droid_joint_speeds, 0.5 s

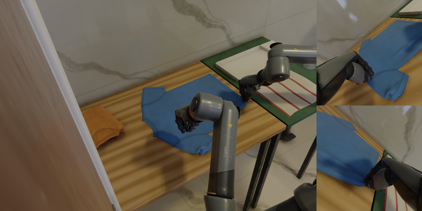R joints 58 48 -56 97 -137 73 -121, 597 -63 46, 0 0 -100, 100 1 0, 0, tips 14 39 124, 23 46 124, 6 52 125, -13 48 121. L joints 13 42 -14 126 28 -88 36, 544 249 92, 0 -1 -100, -100 0 0, 0, tips 15 -46 123, 24 -52 125, 6 -52 125, -13 -52 121. Torso joints 588. Base. Camera 21 593 766, 69 -30 -66, -47 -88 -10

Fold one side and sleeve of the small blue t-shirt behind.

[0.02, -0.01, 0.01, -0.03, 0.02, 0.00, -0.03, 1.00, 0.000, 0.000, 0.000, 0.000, 0.000, 0.000, 0.000, 0.000, 0.000, 0.000, 0.000, 0.000, 0.15, -0.01, -0.01, -0.11, 0.05, -0.03, -0.02, 1.00, -0.002, 0.015, 0.004, 0.001, -0.010, 0.003, 0.000, -0.004, 0.003, 0.000, 0.000, 0.000, 0.000, 0.000, 0.000, 0.000]
